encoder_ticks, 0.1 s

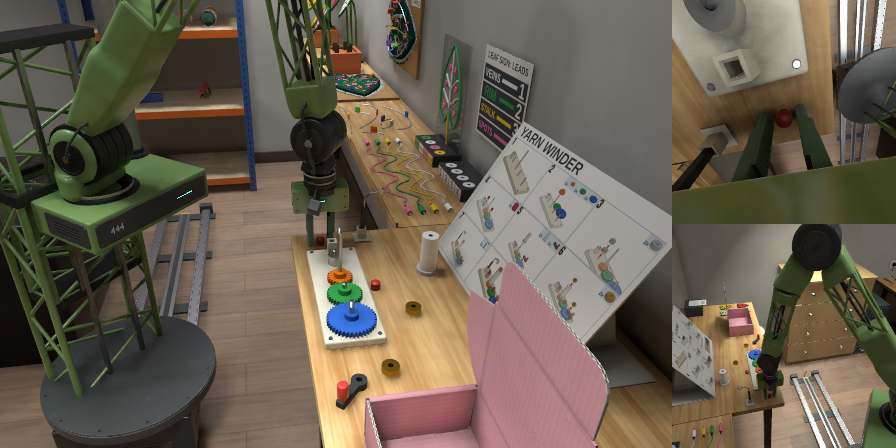R joints -12 35 135 0 10 61, 606 111 1, 0 0 -100, -76 -65 0, 30. Torso joints 585. Base. Camera 1128 -697 580, -45 75 -48, 86 51 0
1917,2442,3585,2048,2165,2745,30,585,0,0,2048

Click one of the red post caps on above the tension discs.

1917,2441,3585,2048,2166,2745,9,586,0,0,2048
